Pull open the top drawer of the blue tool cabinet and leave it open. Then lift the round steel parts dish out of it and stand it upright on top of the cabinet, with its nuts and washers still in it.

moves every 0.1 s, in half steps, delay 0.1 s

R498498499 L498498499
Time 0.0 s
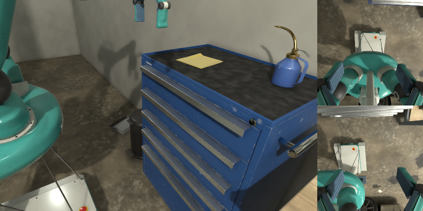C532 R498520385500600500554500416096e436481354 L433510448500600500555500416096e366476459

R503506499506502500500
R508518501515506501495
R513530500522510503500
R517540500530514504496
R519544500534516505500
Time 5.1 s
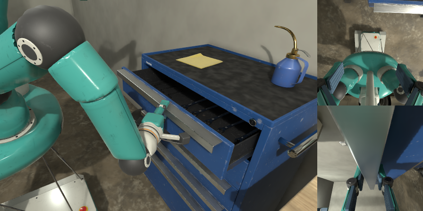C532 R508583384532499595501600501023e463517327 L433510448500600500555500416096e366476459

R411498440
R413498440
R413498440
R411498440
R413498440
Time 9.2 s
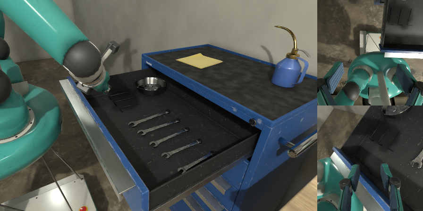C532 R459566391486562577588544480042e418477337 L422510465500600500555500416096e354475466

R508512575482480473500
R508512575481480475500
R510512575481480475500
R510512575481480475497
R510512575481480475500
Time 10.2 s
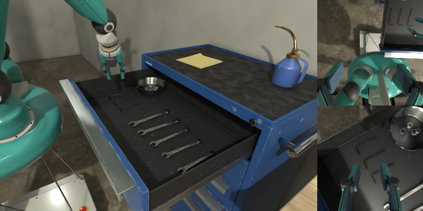C532 R464574432500590544599494512039e432479357 L422510465500600500555500416096e354475466

R518516553482478473500
R520520545481478475497
R523522538481480475500
R525522532482480473500
R525522526481480475500
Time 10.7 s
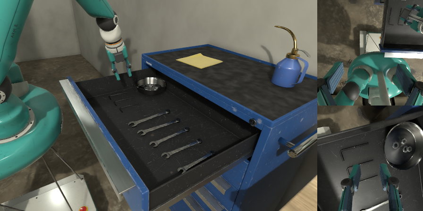C532 R469579446515595529591476534036e437483374 L422510465500600500555500416096e354475466

R524520521483482477500
R520516515488486481500
R514510509492490487500
hold
R502498501499498497500
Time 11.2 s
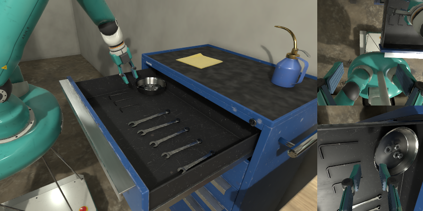C532 R475584451529594519579466551036e439487385 L422510465500600500555500416096e354475466

hold
hold
hold
hold
R499496497 L498496499
L498494499
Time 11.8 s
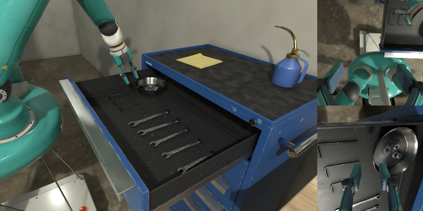C532 R475584451529594519578465552036e439487385 L422510465500600500555500416096e354475466

R499496497
hold
hold
R505512504
R510526508500500500497
R516534510
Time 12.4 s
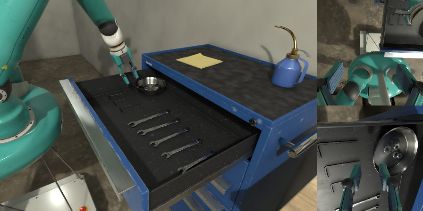C532 R476585451529594519578465552036e440487386 L422510465500600500555500416096e354475466

R515534512503500499495
R515534512
R515532512
R514528509
R509522505
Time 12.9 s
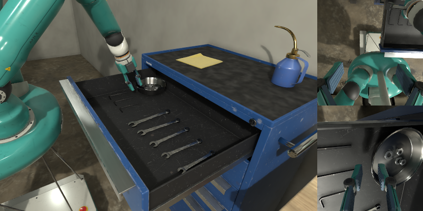C532 R480595454530594519578465551031e445493391 L422510465500600500555500416096e354475466

R505512504
hold
L498498499
R498496499500502500469
hold
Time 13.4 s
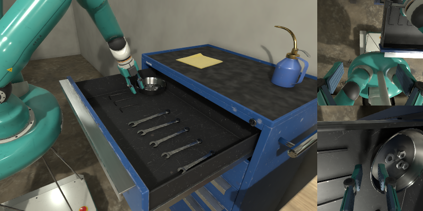C532 R481599455530593519578464551031e447495393 L422510465500600500555500416096e354475466

hold
hold
hold
hold
hold
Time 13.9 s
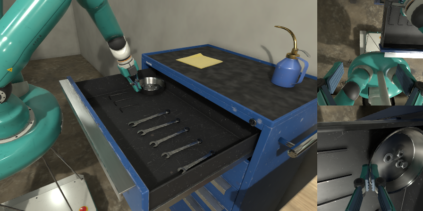C532 R482598455530593519579464550003e446495393 L422510465500600500555500416096e354475466

R495490496
R491482495
R493476496
R495476496
R497482497
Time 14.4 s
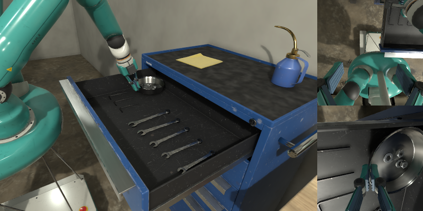C532 R480596454529594519579465551003e445494392 L422510465500600500555500416096e354475466

R498488499
R500492500503500497500
hold
hold
hold
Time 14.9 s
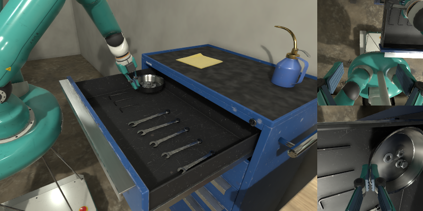C532 R480595454530593520579464550003e445493391 L422510465500600500555500416096e354475466

hold
R499494502
hold
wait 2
R493492477
R485488451
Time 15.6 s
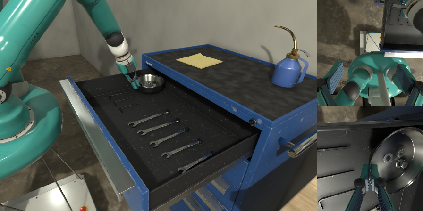C532 R480594454530593520579464550003e445493391 L422510465500600500555500416096e354475466

R477484425
R474478409
R483466403
R496450406
R513434418
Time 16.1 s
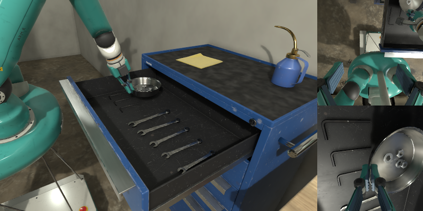C532 R475590435530593520578464550003e440485375 L422510465500600500555500416096e354475466

R529420429
R539414437
R541410442
R542410445
R548414447
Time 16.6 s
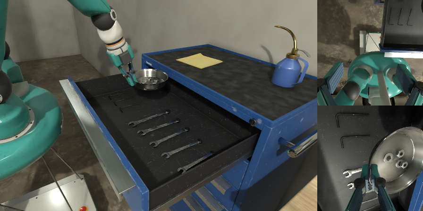C532 R482571415530593520579464550003e430478354 L422510465500600500555500416096e354475466

R562424454
R579438466
R594460486
R603480502
R606494511
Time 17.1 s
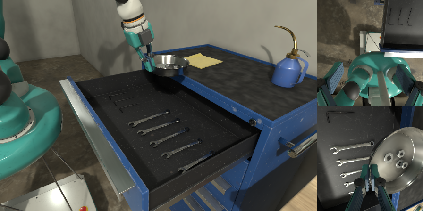C532 R500554405529594520579465550003e430479350 L422510465500600500555500416096e354475466

R607498516
R606500517
R606500517
R602502516
R592504515
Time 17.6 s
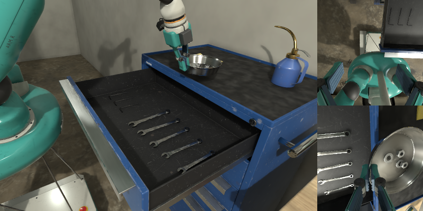C532 R529554409529594519579465551003e450490362 L422510465500600500555500416096e354475466

R572510512
R550516509
R524520504
R506522500
R498518499
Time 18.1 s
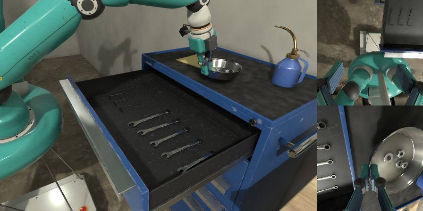C532 R546559412529594520579465550003e463504371 L422510465500600500555500416096e354475466

R498510499
R500502500
hold
hold
R498498499500500500522
hold
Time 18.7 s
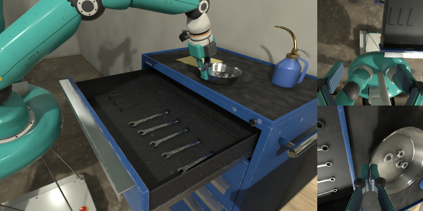C532 R546563412530593520579464550003e463504370 L422510465500600500555500416096e354475466

hold
hold
R500496500
hold
R494488498500500500503
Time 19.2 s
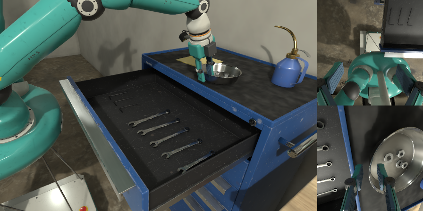C532 R546563412530593520579464550028e463505370 L422510465500600500555500416096e354475466

R489468494
R483444488500500500515
R476424483
R474418483500500500526
R475424485
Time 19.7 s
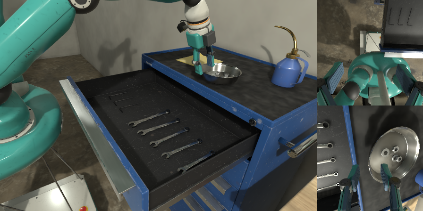C532 R543553410530593520579464550046e460500369 L422510465500600500555500416096e354475466

R479440487500498500518
R484456490
R492472493
hold
R498496499
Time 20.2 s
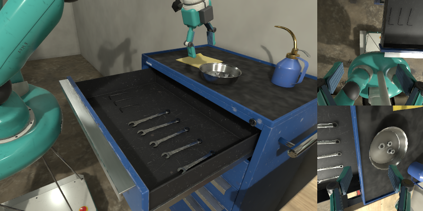C532 R538539407530593520578464551071e455495367 L422510465500600500555500416096e354475466

hold
hold
hold
hold
hold
